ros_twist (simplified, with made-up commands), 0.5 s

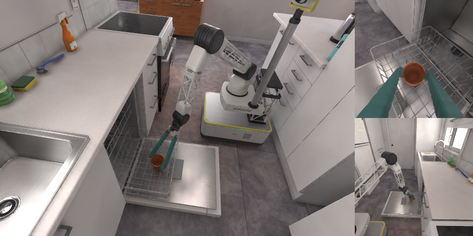R 667 732 271, 32 38 -87, 77 -64 0, 107. Camera 501 1443 1472, 5 -71 -71, -99 -14 7

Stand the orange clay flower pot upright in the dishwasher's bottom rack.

twist: {linear: {x: -0.001, y: 0.000, z: 0.004}, angular: {x: 0.01, y: 0.00, z: 0.02}}
gripper: {position: 0.132}
